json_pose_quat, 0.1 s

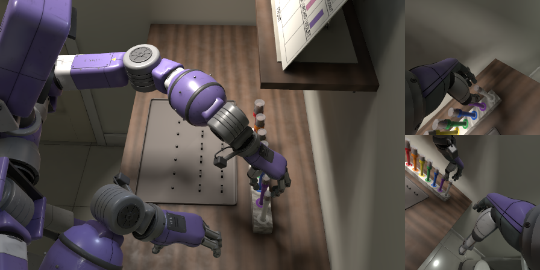R 430 -301 261, 0 0 -100, 100 0 0, 96, tips 15 -12 123, 21 106 124, 4 106 125, -13 107 122. L 643 -142 181, 1 0 -100, -92 39 0, 29, tips 15 -24 125, 24 -68 125, 6 -69 125, -10 -42 59. Base. Camera 422 -679 1055, 8 64 -77, 99 -14 -1
{"right": {"position": [0.430, -0.301, 0.261], "rotation": [0.000, 0.706, 0.708, -0.001], "gripper": 0.096, "thumb": [0.015, -0.012, 0.123], "index": [0.021, 0.106, 0.124], "middle": [0.004, 0.106, 0.125], "ring": [-0.013, 0.107, 0.122]}, "left": {"position": [0.643, -0.142, 0.181], "rotation": [0.003, -0.550, 0.835, 0.000], "gripper": 0.029, "thumb": [0.015, -0.024, 0.125], "index": [0.024, -0.068, 0.125], "middle": [0.006, -0.069, 0.125], "ring": [-0.010, -0.042, 0.059]}, "base": [0.000, 0.000, 0.000]}

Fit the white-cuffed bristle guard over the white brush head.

{"right": {"position": [0.430, -0.301, 0.262]}, "left": {"position": [0.617, -0.121, 0.210], "rotation": [0.002, -0.550, 0.835, 0.000], "gripper": 0.044, "thumb": [0.015, -0.016, 0.124], "index": [0.024, -0.076, 0.125], "middle": [0.006, -0.077, 0.125], "ring": [-0.010, -0.041, 0.064]}}
